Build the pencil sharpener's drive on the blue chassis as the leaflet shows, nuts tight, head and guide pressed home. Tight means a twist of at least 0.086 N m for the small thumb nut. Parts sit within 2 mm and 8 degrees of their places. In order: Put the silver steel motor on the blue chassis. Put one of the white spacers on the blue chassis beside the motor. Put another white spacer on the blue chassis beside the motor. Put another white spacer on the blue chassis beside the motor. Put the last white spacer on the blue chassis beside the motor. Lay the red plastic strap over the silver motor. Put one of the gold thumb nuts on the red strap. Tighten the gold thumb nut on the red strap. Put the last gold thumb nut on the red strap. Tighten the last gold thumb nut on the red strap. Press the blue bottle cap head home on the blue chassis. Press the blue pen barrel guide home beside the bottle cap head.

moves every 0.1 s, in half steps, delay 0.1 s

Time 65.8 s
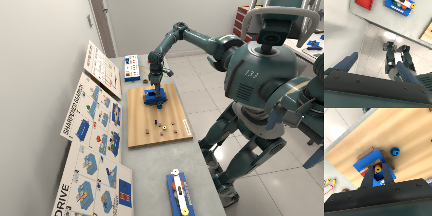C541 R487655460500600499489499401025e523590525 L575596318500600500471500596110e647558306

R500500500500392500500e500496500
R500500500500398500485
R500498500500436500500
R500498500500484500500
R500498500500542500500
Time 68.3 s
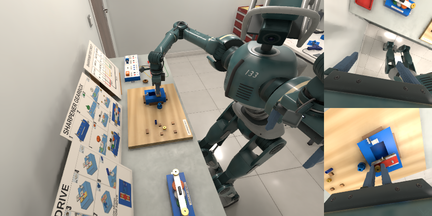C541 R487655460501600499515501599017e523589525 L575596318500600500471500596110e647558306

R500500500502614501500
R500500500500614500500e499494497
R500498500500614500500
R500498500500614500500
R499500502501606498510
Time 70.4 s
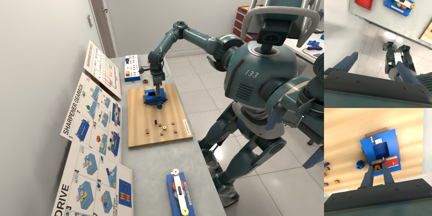C541 R487655460501600500481500598025e523589525 L575596318500600500471500596110e647558306

R500500500499386502500
R500500500500386500500
R500500500500386500500
R500500500498386499500e500502500
R500500500498386499500
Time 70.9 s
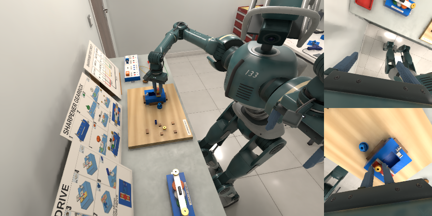C541 R487655460500600500406500534025e523590525 L575595318500600500471500596110e647558306

R500500500500386500500
R500500500500386500500e500498500
R500500500500386500500
R500500500500386500500
R500500500500386500500
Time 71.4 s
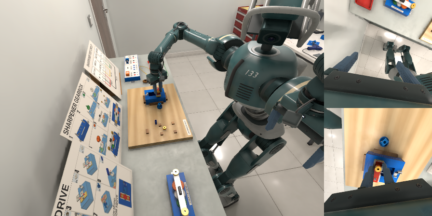C541 R487655460500600500424500435025e523590525 L575596318500600500471500596110e647558306

R500500500500386500500e500498500
R500500500500386500500
R501500498500386500500
R500500500500386500500
R500500500500394500500e499498497
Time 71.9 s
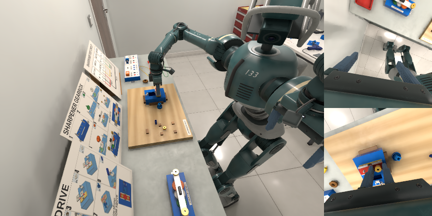C541 R487655460500600500518500402025e523591525 L575596318500600500471500596110e647558306

R500500500500434500500
R500500500500476500500
hold
R500500500501500498485
R500500500
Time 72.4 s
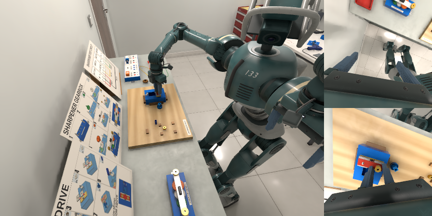C541 R487655460500600500563500423025e523590525 L575595318500600500471500596110e647558306

R500502500500500500500
hold
R500502500500508500500
R500502500500546500493
R500502500500588500500
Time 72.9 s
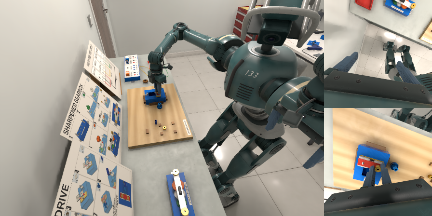C541 R487655460500600500562499422017e523590525 L576595318500600500471500596110e647558306

R500502500500610500500
R500502500500616500500e499494497
R500502500500614500500
R500502500500614500500
R499502502500614500500
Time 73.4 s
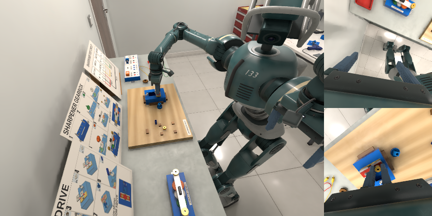C541 R487655460500600499474500403017e523590525 L576595318500600500471500596110e647558306

R499502502500614500500e502496501
R500502500500614500500
R500502500501614498500
R500502500501614498500
R500500500500614500500e499494497
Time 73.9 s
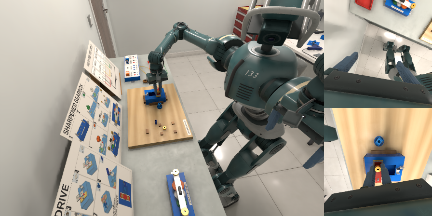C541 R487655460500600499404500474017e523590525 L576595318500600500471500596110e647558306

R500500500502614501500
R500500500502614501500
R499500502500614500500
R499500502500614500500e502496501
R500500500500614500500
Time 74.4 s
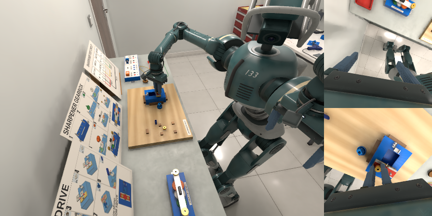C541 R487655460500600499429501570017e523590525 L575596318500600500471500596110e647558306

R500500500503614499500
R500500500501614498500e500494500
R500500500500614500500
R500500500502612501500
R500500500502614501500
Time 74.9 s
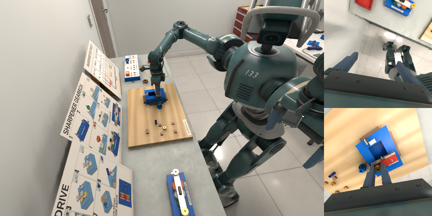C541 R487655460501600499525501597017e523588525 L575595318500600500471500596110e647558306

R499500502500614500500e501492498
R499500502500614500500
R500500500501614498500
R500500500501606498510
R500500500500568500508
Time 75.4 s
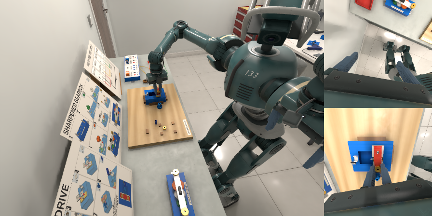C541 R487655460500600499596500527017e523588524 L575595318500600500471500596110e647558306

hold
hold
hold
hold
R500500500500454500500
R500500500500408500500e500498500
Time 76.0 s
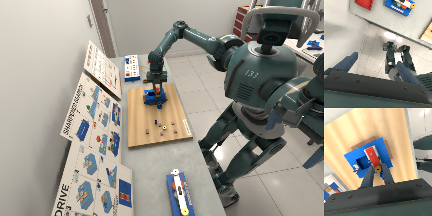C541 R487655460500600499600500498025e523588525 L575595318500600500471500596110e647558306

R500502500500388500500
R500500500500386500500
R500500500500386500500
R500500500500386500500e500498500
R500500500500386500500
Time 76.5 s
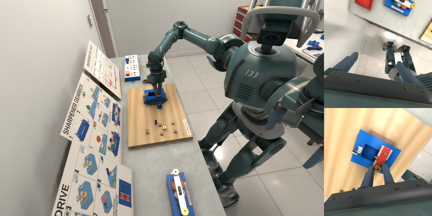C541 R487655460501600500560500580025e523589525 L575595318500600500471500596110e647558306

R500500500500386500500
R502500501500386500500
R500500500498386499500e503498504
R500500500498388499500
R500500500500388500500
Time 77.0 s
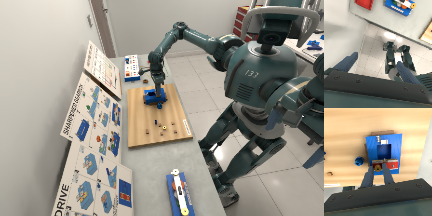C541 R487655460501600500461501592025e523589525 L575595318500600500471500596110e647558306

R500500500500386500500
R500500500500386500500e500500500
R500500500498386499500
R501500498498386499500
R500500500500386500500e500500500
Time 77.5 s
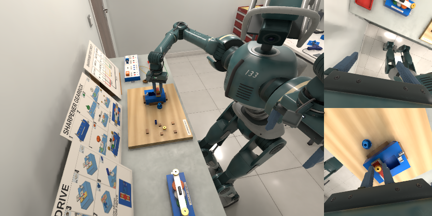C541 R487655460501600500401501513025e523590525 L575596318500600500471500596110e647558306

R500500500499386502500
R500500500500386500500
R500500500500386500500e500500500
R500500500500386500500
R500500500500386500500
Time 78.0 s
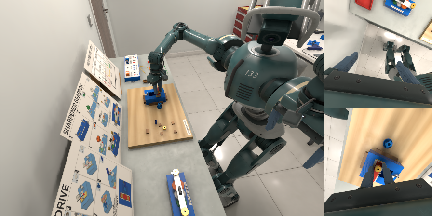C541 R487655460500600500439500421025e523590525 L575595318500600500471500596110e647558306

R500500500500388500500
R500500500500386500500e500500500
R500500500500386500500
R500500500500394500500
R500500500500434500500
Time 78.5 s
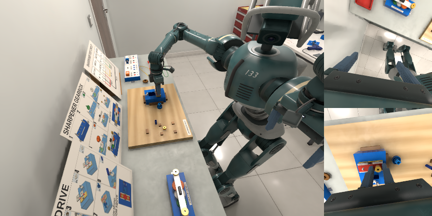C541 R487655460500600499538499407025e523591525 L575595318500600500471500596110e647558306

R500500500501474498500
hold
R500500500500500500485
R500502500
hold
